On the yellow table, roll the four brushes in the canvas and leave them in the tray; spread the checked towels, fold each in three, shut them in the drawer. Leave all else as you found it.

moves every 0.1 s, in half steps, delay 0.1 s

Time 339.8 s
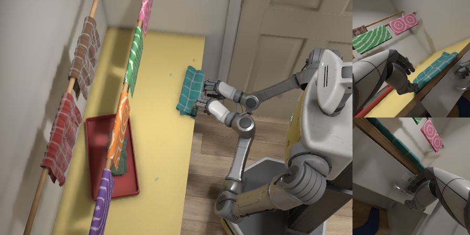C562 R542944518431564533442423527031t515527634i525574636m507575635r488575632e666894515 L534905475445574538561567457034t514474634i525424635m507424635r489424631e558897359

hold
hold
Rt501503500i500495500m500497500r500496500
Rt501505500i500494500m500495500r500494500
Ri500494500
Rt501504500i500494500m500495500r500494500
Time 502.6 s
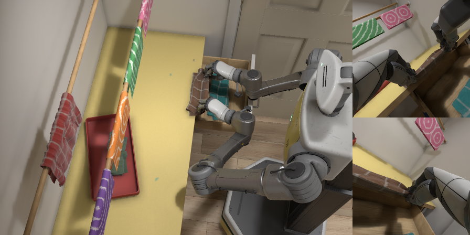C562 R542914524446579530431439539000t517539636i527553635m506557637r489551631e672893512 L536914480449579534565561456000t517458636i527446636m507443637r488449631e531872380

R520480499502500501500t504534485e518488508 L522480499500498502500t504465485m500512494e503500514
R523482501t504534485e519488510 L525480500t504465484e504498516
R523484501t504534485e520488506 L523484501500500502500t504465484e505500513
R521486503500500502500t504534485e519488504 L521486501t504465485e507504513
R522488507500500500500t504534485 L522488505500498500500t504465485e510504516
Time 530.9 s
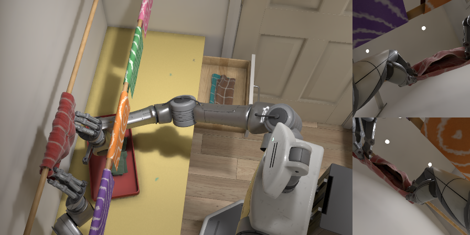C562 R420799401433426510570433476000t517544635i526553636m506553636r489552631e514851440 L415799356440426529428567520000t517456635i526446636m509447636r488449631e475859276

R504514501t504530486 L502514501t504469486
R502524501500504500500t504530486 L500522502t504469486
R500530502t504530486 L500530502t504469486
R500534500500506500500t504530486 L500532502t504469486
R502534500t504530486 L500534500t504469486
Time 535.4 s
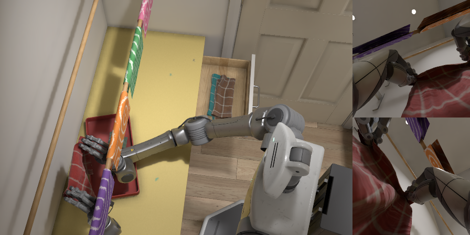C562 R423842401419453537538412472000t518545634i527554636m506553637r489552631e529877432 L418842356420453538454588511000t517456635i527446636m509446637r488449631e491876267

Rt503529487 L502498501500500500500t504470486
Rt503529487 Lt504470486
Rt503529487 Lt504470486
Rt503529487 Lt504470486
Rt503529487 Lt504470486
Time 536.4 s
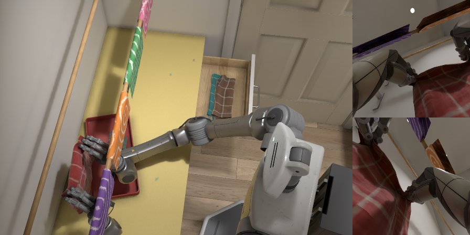C562 R423842401419455537537411472000t518546635i527555636m506553637r489552631e530877432 L417842356420454538455589510000t517455635i527446636m509446637r488449631e491876267

Rt503529487 Lt504470486
Rt503529487 Lt504470486
Rt503529487 Lt504470486
Rt503529487 Lt504470486
Rt503529487 Lt504470486
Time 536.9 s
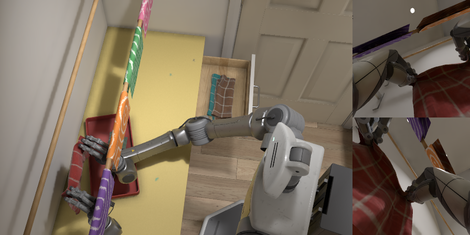C562 R423842401419455537537411472000t518546635i527555636m506553637r489552631e530877432 L417842356420454538455589510000t517455635i527446636m509446637r488449631e491876267

Rt503529487 Lt504470486
Rt503529486 Lt504470486
Rt503529486 Lt504470486
Rt503529487 Lt504470486
Rt503529487 Lt504470486
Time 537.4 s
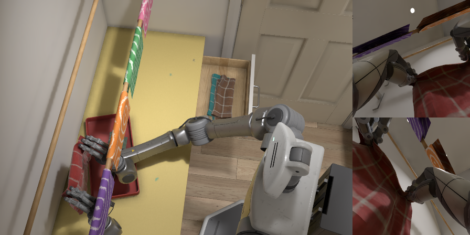C562 R423842401419455537537411472000t518546635i527555636m506553637r489552631e530877432 L417842356420454538455589510000t517455635i527446636m509446637r488449631e491876267

Rt503529487 Lt504470486
Rt503529486 Lt504470486
Rt503529486 Lt504470486
Rt503529486 Lt504470486
Rt503529487 Lt504470486
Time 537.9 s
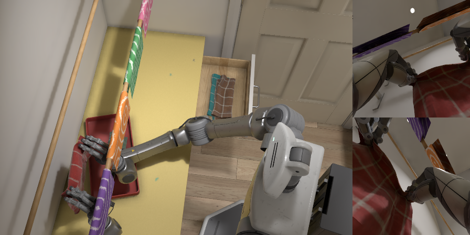C562 R423842401419455537537411472000t518546635i527555636m506553637r489552631e530877432 L417842356420454538455589510000t517455635i527446636m509446637r488449631e491876267

Rt503529487 Lt504470486
Rt503529487 Lt504470486
Rt503529486 Lt504470486
Rt503529486 Lt504470486
Rt503529486 Lt504470486
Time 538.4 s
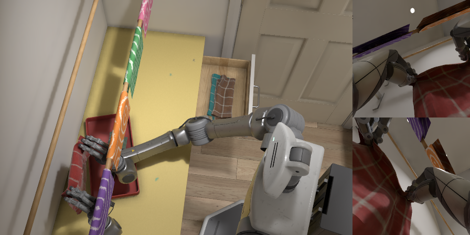C562 R423842401419455537537411472000t518546635i527555636m506553637r489552631e530877432 L417842356420454538455589510000t517455635i527446636m509446637r488449631e491876267

Rt503529487 Lt504470486
Rt503529487 Lt504470486
Rt503529487 Lt504470486
Rt503529486 Lt504470486
Rt503529486 Lt504470486
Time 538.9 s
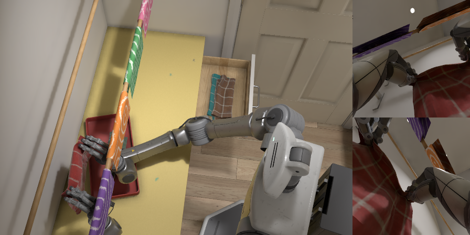C562 R423842401419455537537411472000t518546635i527555636m506553637r489552631e530877432 L417842356420454538455589510000t517455635i527446636m509446637r488449631e491876267

Rt503529486 Lt504470486
Rt503529487 Lt504470486
Rt503529487 Lt504470486
Rt503529487 Lt504470486
Rt503529486 Lt504470486
Rt503529486 Lt504470486 B501497500
Rt503529486 Lt504470486 B503488500
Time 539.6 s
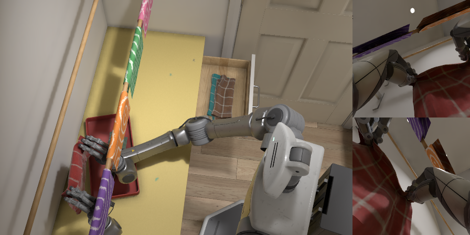C562 R423842401419455537537411472000t518546635i527555636m506553637r489552631e530877432 L417842356420454538455589510000t517455635i527446636m509446637r488449631e491876267

Rt503529487 Lt504470486 B505476501
Rt503529487 Lt504470486 B508464501
Rt503529487 Lt504470486 B510453501
Rt503529486 Lt504470486 B512445501
Rt503529486 Lt504470486 B514439501
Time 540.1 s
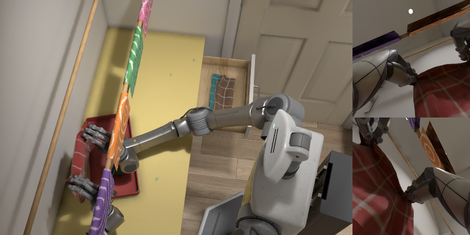C562 R425842414419455537537411472000t518546635i527555636m506553637r489552631e532877446 L419842370420454538455589510000t517455635i527446636m509446637r488449631e493876281

Rt503529486 Lt504470486 B515435501
Rt503529487 Lt504470486 B515434501
Rt503529487 Lt504470486 B514435501
Rt503529487 L504496499t504470486 B513440501
Rt503529486 Lt504470486 B512446501
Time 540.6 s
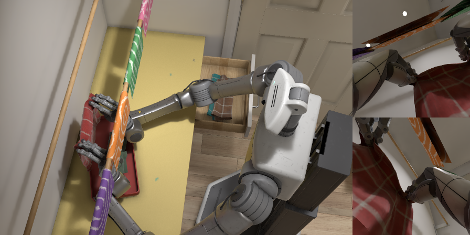C562 R428842448419455537537411473000t518546635i527555636m506553637r489552631e535877479 L423842403419454538455589510000t517455635i527446636m509446637r488449631e497876314

Rt503529486 Lt504470486 B511454500
Rt503529486 Lt504470486 B508465500
Rt503529487 Lt504470486 B505476500
Rt503529487 Lt504470486 B502489500
Rt503529486 Lt504470486
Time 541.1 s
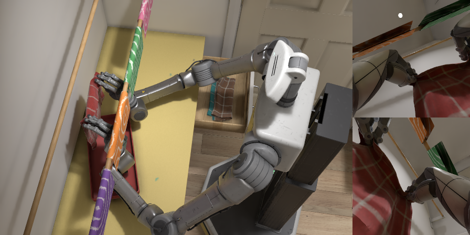C562 R431842470419455537537411473000t518546635i527555636m506553637r489552631e537877501 L426842425419455538455589510000t517455635i527446636m509446637r488449631e500876336

Rt503529486 Lt504470486
Rt503529486 Lt504470486
Rt503529487 Lt504470486
Rt503529487 Lt504470486
Rt503529487 Lt504470486
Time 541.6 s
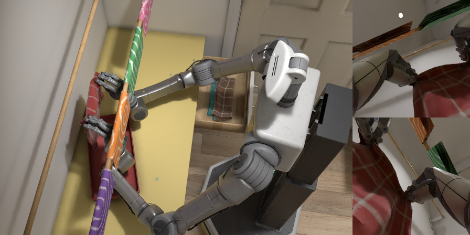C562 R431842470419455537537411473000t518546635i527555636m506553637r489552631e537877502 L425842425419454538455589510000t517455635i527446636m509446637r488449631e500876336

Rt503529486 Lt504470486
Rt503529486 Lt504470486
Rt503529486 Lt504470486
Rt503529487 Lt504470486
Rt503529487 Lt504470486
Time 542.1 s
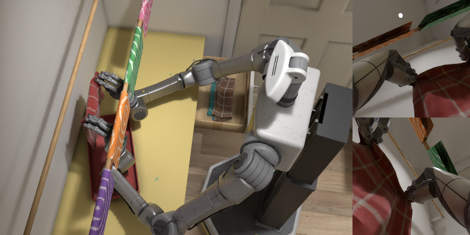C562 R431842470419455537537411473000t518546635i527555636m506553637r489552631e537877502 L426842425419454538455589510000t517455635i527446636m509446637r488449631e500876336

Rt503529486 Lt504470486
Rt503529486 Lt504470486
Rt503529486 Lt504470486
Rt503529487 Lt504470486
Rt503529487 Lt504470486
R504498509t503529487 L504498509t504470486
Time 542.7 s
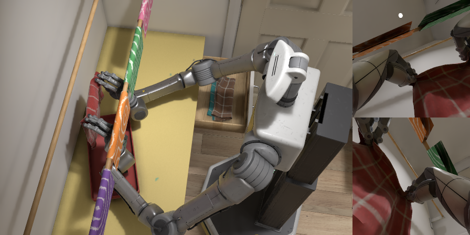C562 R431842470419455537537411473000t518546635i527555636m506553637r489552631e537877502 L426842425419454538455589510000t517455635i527446636m509446637r488449631e500876336

R503496522t503529486 L503496522t504470486
R503496540500500498500t503529486 L503496540500502498500t504470486
R505496554t503529486 L503496555499502496500t504470486
R507498564498500499500t503529487 L505498563499502496500t504470486
R508496566498502499500t503529487 L507496564497502497500t504470486
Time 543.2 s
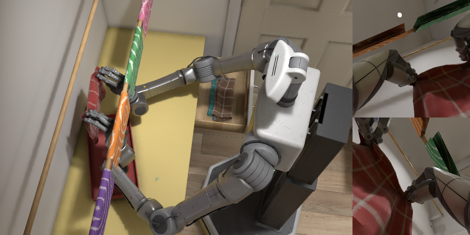C562 R431842477418456537536411473000t518546635i527555636m506553637r489552631e539877507 L425842432419455538456589510000t517455635i527446636m509446637r488449631e498877342

R507496564t503529486 L507496564t504470486
R509496564500500498500t503529486 L509496564500502498500t504470486
R511498563498500499500t503529486 L511498563499502496500t504470486
R511498565t503529487 L511498563t504470486
R511498563500500498500t503529487 L511496563498502499500t504470486
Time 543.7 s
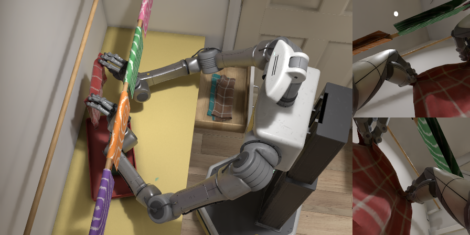C562 R432842494417458538534410474000t518546635i527555636m506553637r489552631e544876517 L427842449419458540458590510000t517455635i527446636m509446637r488449631e496878355

R511498565500500498500t503529486 L511498563t504470486
R511498565t503529486 L511498563500502498500t504470486
R509498564500502498500t503529486 L511498563500502498500t504470486
R509498564t503529487 L511498561500502498500t504470486e502498559
R511498561t503529487 L511500561498502499500t504470486e504498559
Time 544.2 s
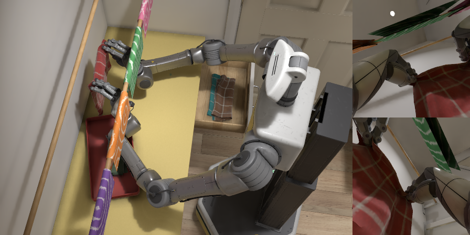C562 R434842511417459538533409474000t518546635i527555636m506553637r489552631e549874527 L429842466419459541459591510000t517455635i527446636m509446637r488449631e495877369

R511498561498500499500t503529486 L510500559499502496500t504470486
R511498561t503529486 L510498559499502496500t504470486
R512502561497502495500t503529486 L512502561497502495500t504470486
R515506562494502491500t503529486 L515504562495502489500t504470486
R517512562491502488500t503529487 L519514561494502485500t504470486
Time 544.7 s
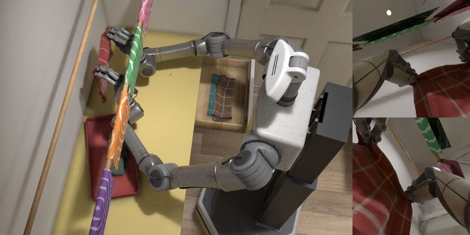C562 R436842527416462539530408476000t518546635i527555636m506553637r489552631e554871535 L431842482418462543462592509000t518455635i527446636m509446637r488449631e496876383

R520518557490502486500t503529487e536506520 L522520557494502483500t504470486
R523528546490502484500t503529486e541514515 L523528544493500481500t504470486
R525532527490502482500t503529486 L524532525491500480500t504470486
R529536510487502480500t503528486 L531538509491500478500t504470486
R539544499487502479500t503528486 L539544499491502478500t504470486
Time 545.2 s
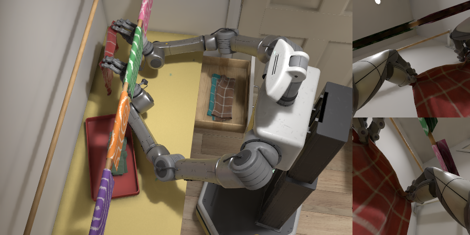C562 R441849541413477543517403484000t518546634i527555636m506553637r489552631e565873541 L436849496414477545477597504000t518455635i527446636m509446637r488449631e501879392

R546542495487502480500t503528487 L546542495491502478500t504471487
R552534494488502482500t503528487 L552534494491502480500t503471487
R556522493490500486500t503528487 L557522490494502483500t503471487
R562514491493500489500t503528487 L561514489497502486500t503471487e554540487
R563508489494500491500t503528487 L563508489498502490500t503471487
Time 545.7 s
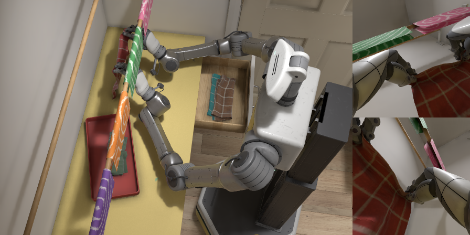C562 R453860541411498545500400495000t518546634i527555636m506553637r489552631e581880542 L447860496412498548496600496000t518455635i527445636m509446637r488449631e513890386

R563508489492502494500t503528487 L563508489498502490500t503471487
R564508491494502493500t503528487 L563508489498502490500t503471487
R561508489494500493500t503528487 L563510489498502490500t503471487
R555506491495500495500t503528487 L555508489498502492500t503471487
R542504494495500497500t503528487 L541506492499502494500t503471487
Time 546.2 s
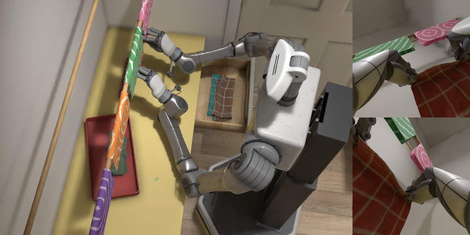C562 R469863539411508545492400501000t518546634i527555636m506553637r489552631e598883543 L464863494413508549505600494000t518455635i527445636m509446637r488449631e528899383

R525502494t503528487 L526502496t503471487
R509500496500500498500t503528487 Lt503471487
Rt503528487 L503498497502500500500t503471487
Rt503528487 L499498496t503471487
Rt503528487 Lt503471486
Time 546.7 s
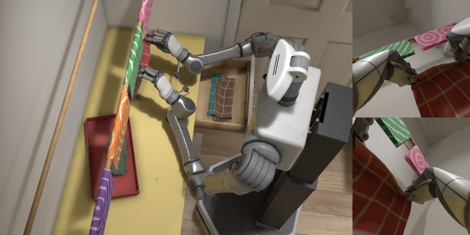C562 R475864538411511545490401503000t518546634i527555636m506553637r489552631e604883544 L470864493414511550508599493000t518454635i527445636m509446637r488449631e533902382

Rt503528487 Lt503471486
R501498498t503528487 Lt503471486
Rt503528487 Lt503471487
Rt503528487 Lt503471487
R499498494t503528487 L501498496t503471487
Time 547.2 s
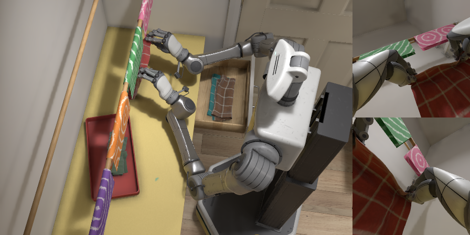C562 R475864538411510545490401503000t518546634i527555636m506553637r489552631e604883544 L469864493414510550508599493000t518454635i527445636m509446637r488449631e533902382

Rt503528487 L501500494t503471486
Rt503528487 Lt503471486
R501498498t503528487 Lt503471486
Rt503528487 Lt503471487
Rt503528487 Lt503471487
Rt503528487 Lt503471487
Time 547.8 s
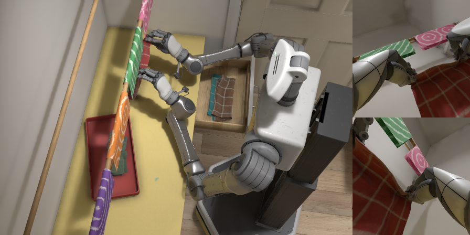C562 R475865538411510545490401503000t518546634i527555636m506553637r489552631e604884543 L469865492414510550508599493000t518454635i527445636m509446637r488449631e533902382

Rt503528487 Lt503471486
Rt503528487 Lt503471486
R500498498t503528487 L500496498t503471486 B499500500
R498498500t503528487 L496496501t503471487 B498500501
R494496501500502500500t503528487 L494498501t503471487 B496499501
R493496504t503528487 L492498502t503471487 B494499502
R491498504t503528487 L491498504t503471486 B492499502
R489498507t503528487 L487498507500502500500t503471486 B491499503
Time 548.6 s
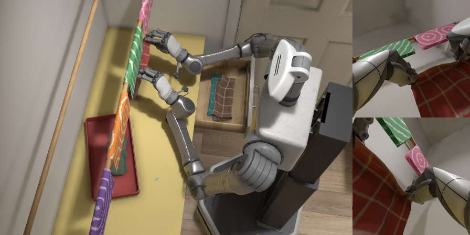C562 R475865538412511545490401503000t518546634i527555636m506553637r489552631e604884543 L469865492414510549508599493000t518454635i527445636m509446637r488449631e533901382

R485498508t503528487 L483498508t503471486 B490499503
R484498510500502500500t503528487 L481498509t503471487 B488499503
R482498510t503528487 L480498511500502500500t503471487 B487499504
R482496510500502500500t503528487 L480496511t503471487 B486498504
R480496511500502500500t503528487 L476498512500502500500t503471486 B485498505
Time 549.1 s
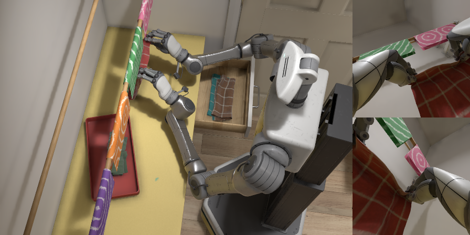C562 R474865538411510545490401503000t518546634i527555636m506553637r489552631e604883542 L469864493414510550508599493000t518454635i527445636m509446637r488449631e535899382

R479498513500502500500t503528487 L475498514t503471486 B484498505
R477496514500502500500t503528487 L475496514500502500500t503471486 B483498505
R477496514500502500500t503528487 L474496512t503471487 B483498505
R477496514500502500500t503528487 L474498512500502500500t503471487 B483498505
R477498514500502500500t503528487 L473498515t503471487e481484517 B483498505
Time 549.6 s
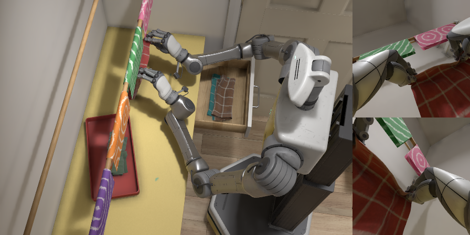C562 R474864538411510545490401503000t518546634i527555636m506553637r489552631e605883540 L469864493414510549508599493000t518454635i527445636m509446637r488449631e537895382

R477498514500502500500t503528487 L473498515500502500500t503471486 B483498505
R479496515500504500500t503528487 L475496514500504500500t503471486 B483498505
R479498513t503528487 L476498512t503471486 B484498504
R478498511t503528487 L476498512t503471487 B484498504
R480496513t503528487 L478498511500502498500t503471487 B486499504
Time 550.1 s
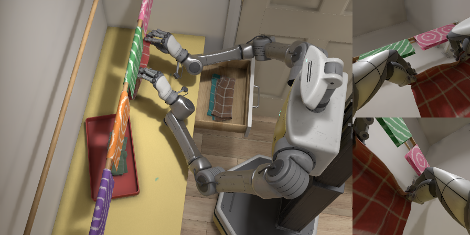C562 R474865538412510545490401504000t518546634i527555636m506553637r489552631e605882537 L469865493414510550508599493000t518454635i527445636m509446637r488449631e541890383

R482498510500502500500t503528487 L478498511t503471487 B486499505
R483498508t503528487 L481498509t503471486 B487499504
R485498508t503528487 L483498508t503471486 B488498503
R490496509t503528487 L487496507500502500500t503471486 B491499503
R489496507500502500500t503528487 L487496507t503471487 B492499503
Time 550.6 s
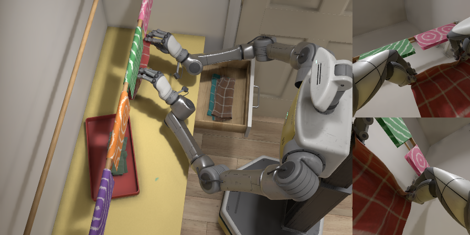C562 R475865538411510545490401503000t518546634i527555636m506553637r489552631e606880536 L469865493414511549508599493000t518454635i527445636m509446637r488449631e544886384

R488498503t503528487 L488498503t503471487 B493499502
R492498500t503528487 L494498501t503471487 B495499501
Rt503528487 L500496502t503471486 B497500501
R500498500t503528487 L500498500t503471486
Rt503528487 Lt503471486
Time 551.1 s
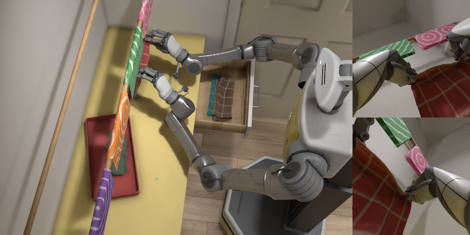C562 R474865538411510545490401504000t518546634i527555636m506553637r489552631e606879534 L469865493414511549508599493000t518454635i527445636m509446637r488449631e545884385

Rt503528487 Lt503471487
Rt503528487 Lt503471487
Rt503528487 Lt503471487
Rt503528487 Lt503471486
Rt503528487 Lt503471486
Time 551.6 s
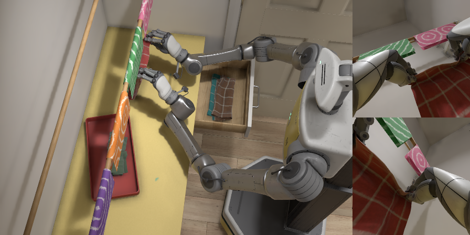C562 R474865538411510545490401504000t518546634i527555636m506553637r489552631e606879534 L469865493414511549508599493000t518454635i527445636m509446637r488449631e545884384

Rt503528487 Lt503471486
Rt503528487 Lt503471487
Rt503528487 Lt503471487
Rt503528487 Lt503471487
Rt503528487 Lt503471486
Rt503528487 Lt503471486
Rt503528487 Lt503471486e476480495
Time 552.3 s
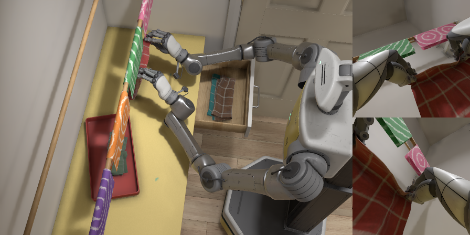C562 R474865538411510545490401504000t518546634i527555636m506553637r489552631e606879534 L469865493414511549508599493000t518454635i527445636m509446637r488449631e545884384

Rt503528487 Lt503471487e456466490
Rt503528487 Lt503471487e450458489
Rt503528487 Lt503471487e453456495
Rt503528487 Lt503471486e454452499
Rt503528487 Lt503471486e455450500
